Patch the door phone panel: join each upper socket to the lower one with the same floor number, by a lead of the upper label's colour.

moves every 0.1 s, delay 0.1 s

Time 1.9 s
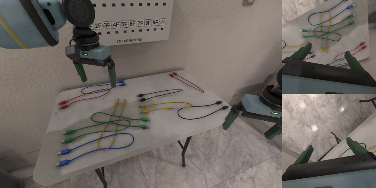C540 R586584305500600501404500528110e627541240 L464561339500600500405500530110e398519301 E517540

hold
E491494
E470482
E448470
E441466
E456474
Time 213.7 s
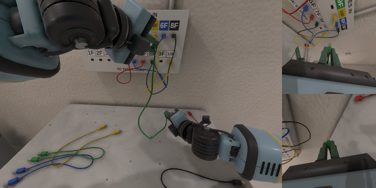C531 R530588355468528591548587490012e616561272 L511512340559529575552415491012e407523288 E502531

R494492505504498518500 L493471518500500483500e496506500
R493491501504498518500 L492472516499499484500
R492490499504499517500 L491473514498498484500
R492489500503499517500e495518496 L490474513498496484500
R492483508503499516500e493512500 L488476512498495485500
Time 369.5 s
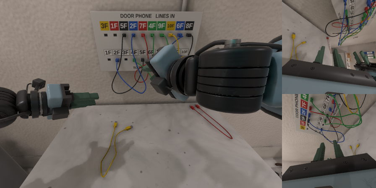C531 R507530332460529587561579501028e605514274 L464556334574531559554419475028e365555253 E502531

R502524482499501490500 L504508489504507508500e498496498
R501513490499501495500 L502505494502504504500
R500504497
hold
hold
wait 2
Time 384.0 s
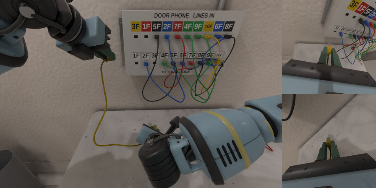C531 R515587331506552585590534472014e582531289 L479521343529560574596483476014e397530284 E502531

R510467489493494493500e516470486 L521459490507487507500
R511468487495492494500e521474484 L523461493507486507500
R512469485496490495500e525476481 L524466500507486507500
R512472483496489495500e528480480 L523482516505489506500
R511476482497488496500e531495483 L519500532503494504500
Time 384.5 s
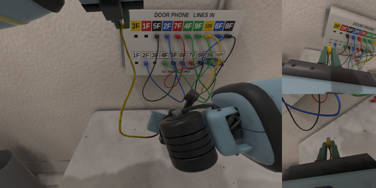C531 R521569324501560580596522483014e593515280 L492500341501552586600498500014e420508286 E502531

R511479483498488497500e533504484 L513513542502497501500
R511481484499488498500e532507484 L509520543
R509484485499489498500e527511487 L507520538
R507489488499491499500 L505515529500501500500
R505494492500494499500 L503511520
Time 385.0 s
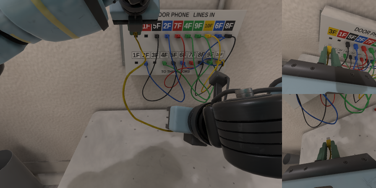C531 R527558315487563577599516504014e610516271 L498507361496550586600500504014e433510289 E502531

R503495496500497500500 L501507513
L501504506
R500499499
hold
R500500500
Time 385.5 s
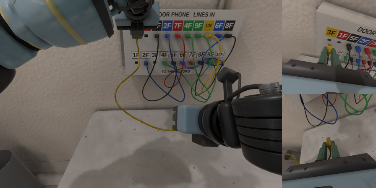C531 R528556313484563576598516508014e614516268 L499510366497550586600500504014e435513290 E502531

hold
hold
hold
L497500505500500501500
L496501509
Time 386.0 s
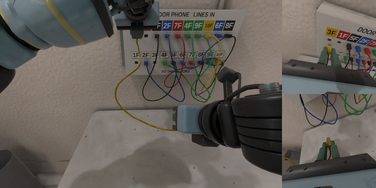C531 R528556313484563576598516508014e614516268 L499510366497550586600500504014e435513290 E502531

L497502510500500501500
L499501509
L499500508
L500499506
L500500505
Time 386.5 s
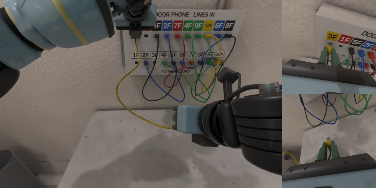C531 R528556313484563576598516508014e614516268 L497510371496550586600502504014e437513290 E502531

L500500505
hold
hold
hold
L499500508
L499500514
